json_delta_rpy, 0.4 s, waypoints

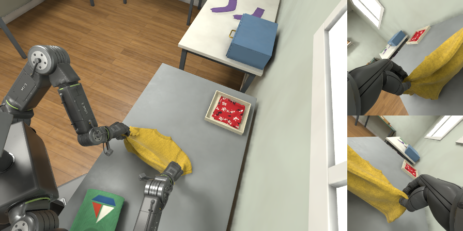R 541 -230 961, 15 7 -99, 89 43 17, 0, tips 13 34 103, 17 47 105, 4 46 104, -11 42 103, -23 44 92. L 433 14 960, 16 5 -99, -94 -28 -17, 1, tips 14 -36 102, 18 -51 105, 4 -50 105, -11 -46 103, -23 -47 91. Base. Camera 353 -408 1797, 34 42 -84, 86 -50 10

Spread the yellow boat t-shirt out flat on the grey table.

{"right": {"position": {"x": -35.1, "y": -17.0, "z": -4.4}, "rotation": {"roll": -0.8, "pitch": 1.3, "yaw": 0.4}, "thumb": {"thumb_x": 0.9, "thumb_y": 9.6, "thumb_z": -3.8}, "index": {"index_x": -0.5, "index_y": -7.0, "index_z": -2.1}, "middle": {"middle_x": 0.2, "middle_y": -1.3, "middle_z": -0.8}, "ring": {"ring_x": 0.0, "ring_y": -0.1, "ring_z": 0.0}, "little": {"little_x": 0.2, "little_y": 0.8, "little_z": 0.0}}, "left": {"position": {"x": -34.9, "y": -16.4, "z": -3.8}, "rotation": {"roll": -0.4, "pitch": 1.5, "yaw": 1.3}, "grip": 0.00, "thumb": {"thumb_x": -0.1, "thumb_y": -7.1, "thumb_z": -3.2}, "index": {"index_x": -0.6, "index_y": 6.6, "index_z": -2.4}, "middle": {"middle_x": 0.1, "middle_y": 2.7, "middle_z": -1.1}, "ring": {"ring_x": 0.1, "ring_y": 0.1, "ring_z": -0.2}, "little": {"little_x": -0.1, "little_y": 0.1, "little_z": 0.0}}, "base": {"forward": 0.0, "left": 0.2, "turn_left": 0.0}}
